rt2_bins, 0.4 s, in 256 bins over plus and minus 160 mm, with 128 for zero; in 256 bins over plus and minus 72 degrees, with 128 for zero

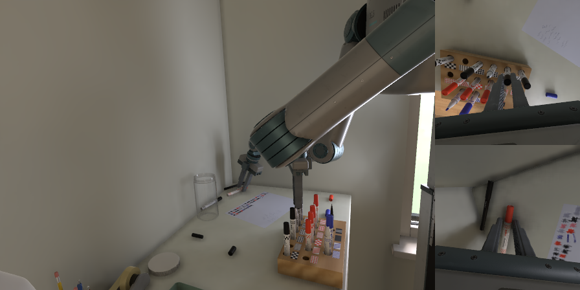R 527 -562 22, 36 -19 -91, -66 64 -39, 26. L 322 -121 130, 0 0 -100, -1 -100 0, 16. Base. Camera 476 742 530, 12 -97 -21, -99 -11 -8

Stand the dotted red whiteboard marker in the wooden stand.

0 138 140 149 136 146 127 203 128 128 128 128 128 128 236 128 128 128
